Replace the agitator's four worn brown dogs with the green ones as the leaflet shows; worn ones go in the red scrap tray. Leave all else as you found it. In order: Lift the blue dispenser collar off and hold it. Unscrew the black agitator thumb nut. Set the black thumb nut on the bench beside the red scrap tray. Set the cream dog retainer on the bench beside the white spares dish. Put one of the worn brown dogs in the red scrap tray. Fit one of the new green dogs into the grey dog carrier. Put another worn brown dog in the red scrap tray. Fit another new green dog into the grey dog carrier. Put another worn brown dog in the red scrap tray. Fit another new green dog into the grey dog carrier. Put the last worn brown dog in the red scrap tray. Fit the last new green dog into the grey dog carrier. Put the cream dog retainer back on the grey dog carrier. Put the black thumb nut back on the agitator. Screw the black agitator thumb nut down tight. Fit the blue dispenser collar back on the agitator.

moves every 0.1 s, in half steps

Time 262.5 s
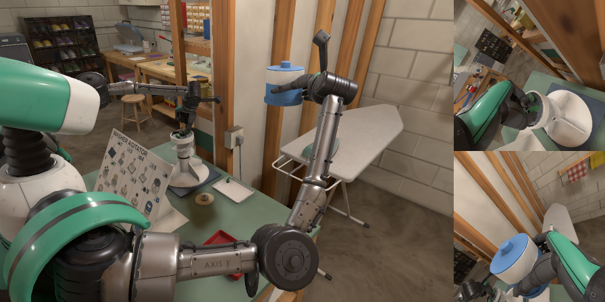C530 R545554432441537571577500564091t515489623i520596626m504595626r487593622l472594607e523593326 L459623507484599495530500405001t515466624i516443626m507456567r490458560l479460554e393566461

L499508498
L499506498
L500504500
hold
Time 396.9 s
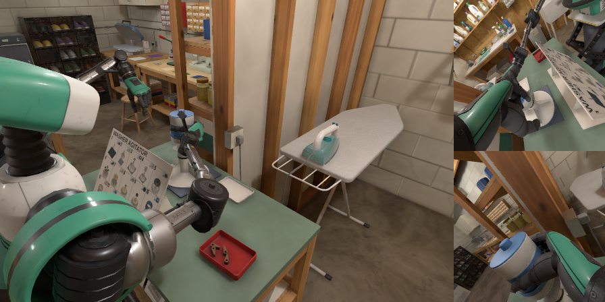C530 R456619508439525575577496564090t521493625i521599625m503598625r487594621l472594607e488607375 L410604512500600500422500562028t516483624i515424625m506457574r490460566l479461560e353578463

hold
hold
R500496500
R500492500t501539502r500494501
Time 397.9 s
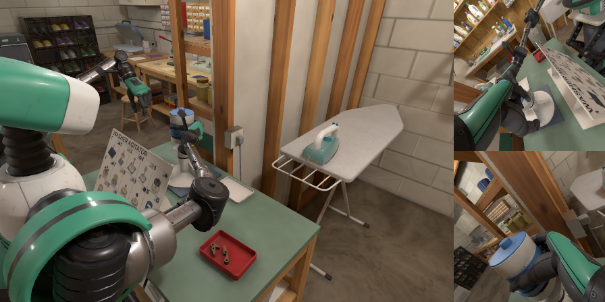C530 R456618508439525575577496564090t524493625i520599625m503597625r487594622l472594607e488607375 L410604512500600500422500562028t516483624i515424625m506457574r490460566l479461560e353578463

R500490500
R500484500
R499486498
R500494497
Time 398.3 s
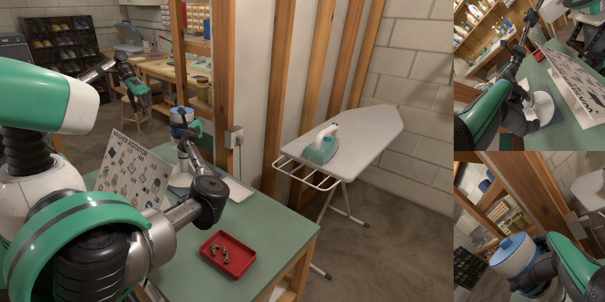C530 R456616508439525575577496564090t524493625i520599625m503597625r487594622l472594607e488605375 L410604512500600500422500562028t516483624i515424625m506457574r490460566l479461560e353578463

hold
hold
hold
R500506500
R500514500
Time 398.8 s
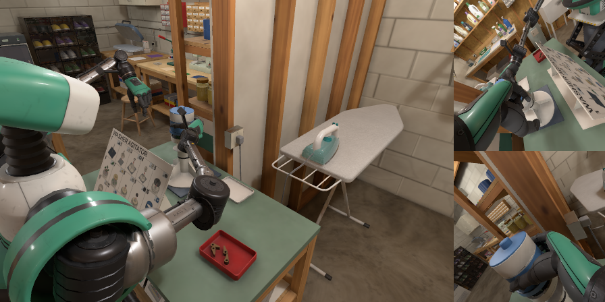C530 R456616508439525575577496564090t524493625i520599625m503597625r487594622l472594607e488606375 L410604512500600500422500562028t516483624i515424625m506457574r490460566l479461560e353578463

R499516498
R499514498t501539502m500488500r500496500
R500516500
R500514500
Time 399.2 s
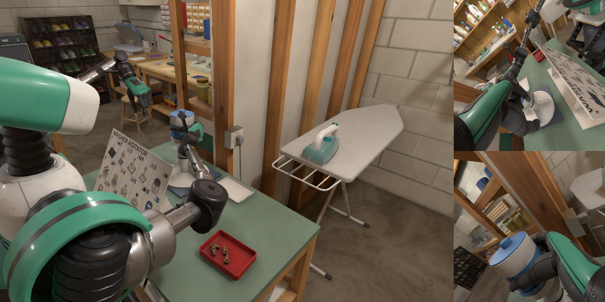C530 R456620508439524575577496564090t526493625i520599625m503597625r487593622l472594607e487608375 L410604512500600500422500562028t516483624i515424625m506457574r490460566l479461560e353578463

R500510497
Rt496539502r500495500
hold
hold
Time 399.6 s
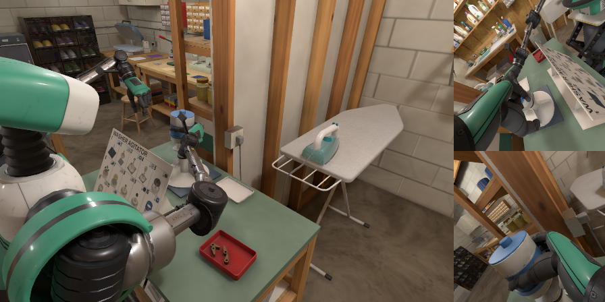C530 R456620508439524575577495564090t526494625i521600625m503597625r488593621l472594607e487609374 L410604512500600500422500562028t516483624i515424625m506457574r490460566l479461560e353578463

R500506503
R501506504t495538502
R501506504498502501500
R502506506
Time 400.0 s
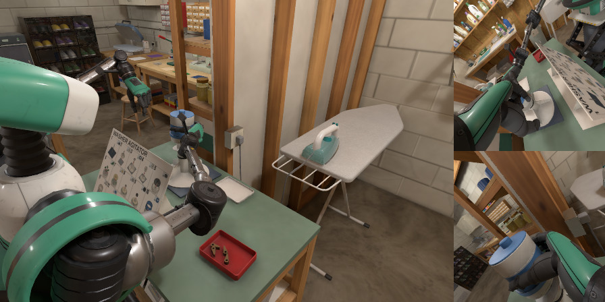C530 R456620508439524575577495564090t525493625i521599625m503597625r488593621l472594607e486609375 L410604512500600500422500562028t516483624i515424625m506457574r490460566l479461560e353578463

hold
hold
hold
R505506506
R507506510
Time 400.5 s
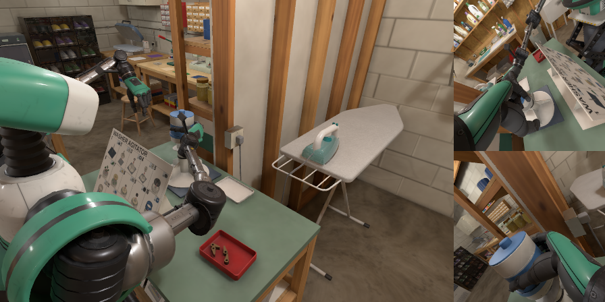C530 R456620509439524575577495564090t525493625i521599625m503597625r487593621l472594607e486609375 L410604512500600500422500562028t516483624i515424625m506457574r490460566l479461560e353578463

R504508509
R500508507t496539502m501489500r500497501
R496508505
R495508504e500496503
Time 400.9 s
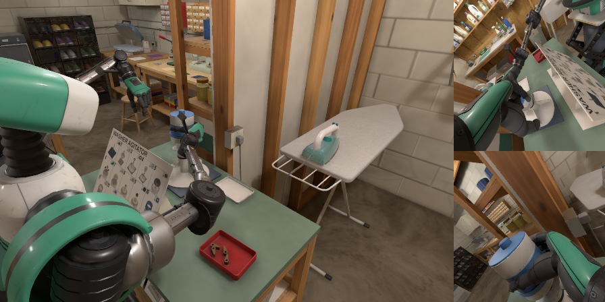C530 R456620509439524575577495564090t525493625i521599625m503597626r488593621l472594607e485609375 L410604512500600500422500562028t516483624i515424625m506457574r490460566l479461560e353578463

R497508502t495539502r500495501e503496500
R497508500e502502499
R499506498e503504498
R500506497e503504498
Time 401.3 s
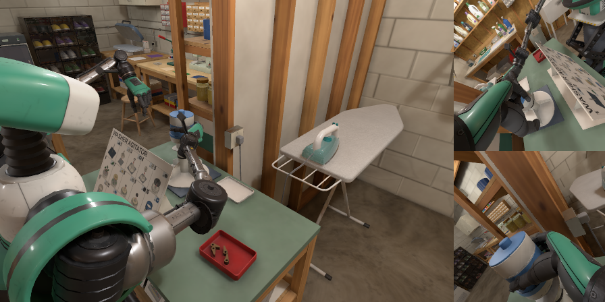C530 R456620508439524576577495564090t524493625i521599625m504597626r488594622l472594607e487608375 L410604512500600500422500562028t516483624i515424625m506457574r490460566l479461560e353578463

R503508498
R506506501
R507506502
R507508502
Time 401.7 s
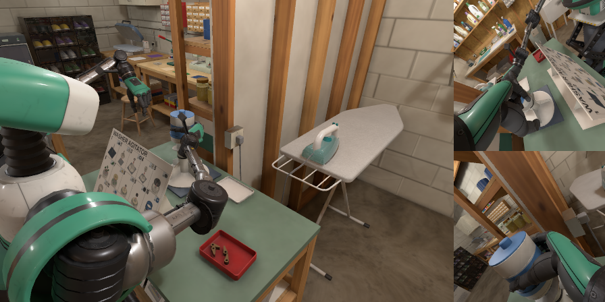C530 R457620508439524575577496564090t524493625i521599625m504597626r488593622l472594607e487609375 L410604512500600500422500562028t516483624i515424625m506457574r490460566l479461560e353578463

R506508505
R505508506
R503506508
R503506508
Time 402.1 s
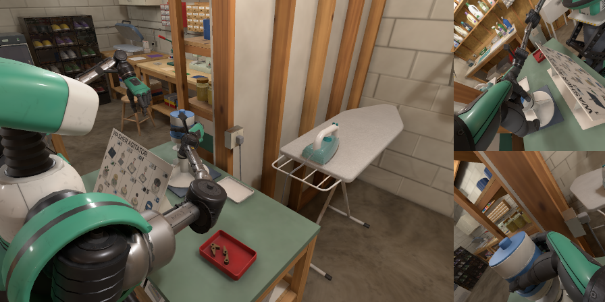C530 R457620509439524575577496564090t524492625i521598625m503597626r488593622l472594607e486608375 L410604512500600500422500562028t516483624i515424625m506457574r490460566l479461560e353578463

R501506504
R501508502
R501508502
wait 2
R504506505
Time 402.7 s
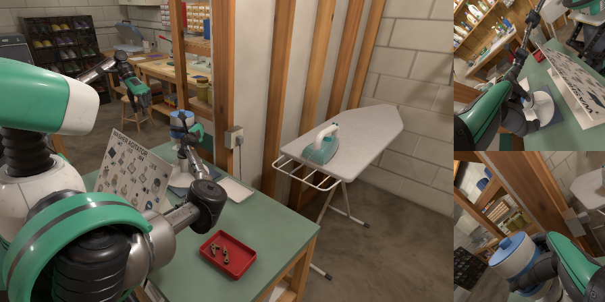C530 R456620508439524575577496564090t524493625i521599625m503597626r488593622l472594607e487608375 L410604512500600500422500562028t516483624i515424625m506457574r490460566l479461560e353578463

R504506509
R503506510
R499508508
R495508506
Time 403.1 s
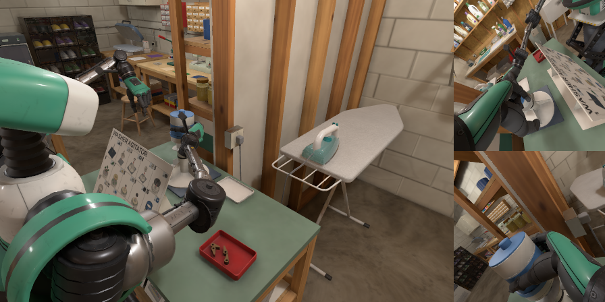C530 R456620509439524575577496564090t524492624i521598625m503596626r488593622l472594607e486608375 L410604512500600500422500562028t516483624i515424625m506457574r490460566l479461560e353578463

R494508505
R494508502
R494508499t497540502i500481502m500490499r500496500
R498508497
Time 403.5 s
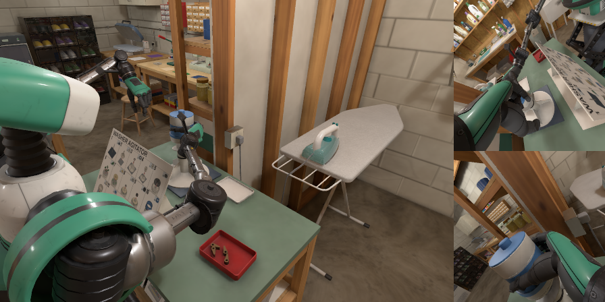C530 R456620508439524575577496564090t524493625i521599625m504597626r488593622l472594607e486609375 L410604512500600500422500562028t516483624i515424625m506457574r490460566l479461560e353578463

R500506497
R503506498
R506506498
R508506501
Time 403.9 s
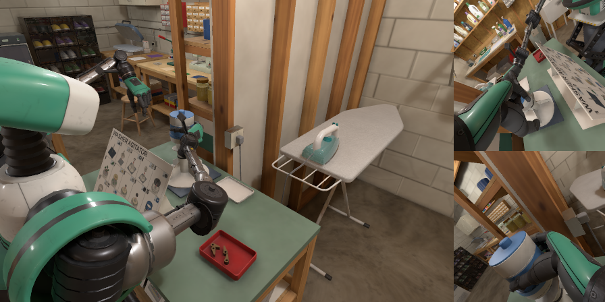C530 R456620508439524575577495564090t524493625i521599625m504597625r488594622l472594607e487609374 L410604512500600500422500562028t516483624i515424625m506457574r490460566l479461560e352578463

R510506503
R508506507
R506506508
R504506509
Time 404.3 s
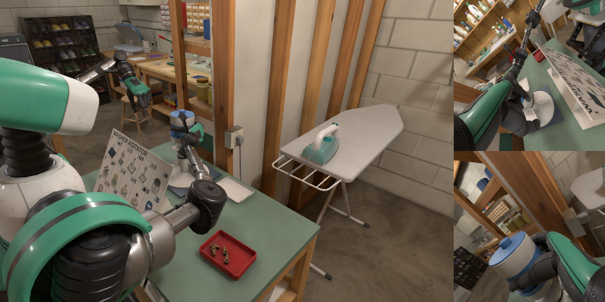C530 R457620508438524575577496564090t525493625i521599625m503597625r488593622l472594607e486609375 L410604512500600500422500562028t516483624i515424625m506457574r490460566l479461560e353578463

R504508509
R501508504
R500506500
hold
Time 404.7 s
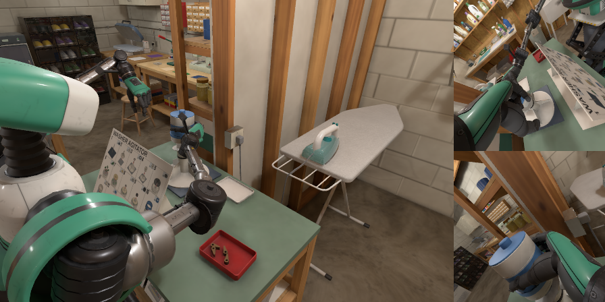C530 R457620509438524575577496564090t525493625i521599625m503597625r488593621l472594607e486609375 L410604512500600500422500562028t516483624i515424625m506457574r490460566l479461560e353578463

hold
R501506502
hold
hold
R501508502
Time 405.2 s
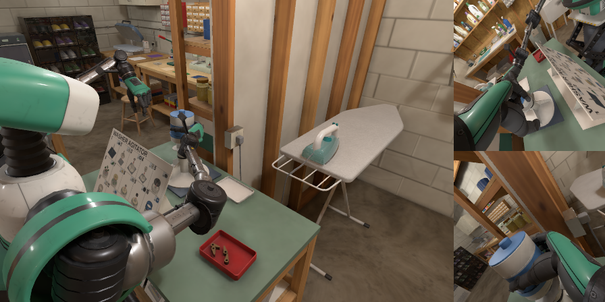C530 R456620508439524575577495564090t525493625i521599625m503597625r488593621l472594607e486609375 L410604512500600500422500562028t516483624i515424625m506457574r490460566l479461560e353578463

R500508500
R499506498
hold
R500506497
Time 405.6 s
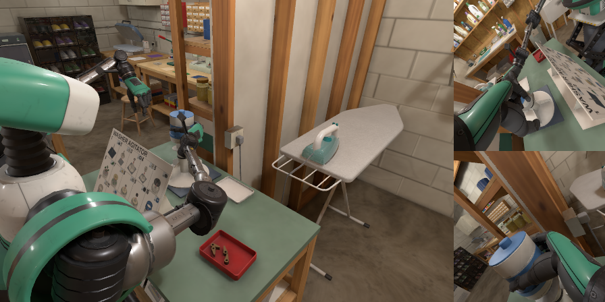C530 R456620508439524576577495564090t525493625i521599625m503597625r488593622l472594607e487609375 L410604512500600500422500562028t516483624i515424625m506457574r490460566l479461560e353578463

hold
R499506498
hold
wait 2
R500506497
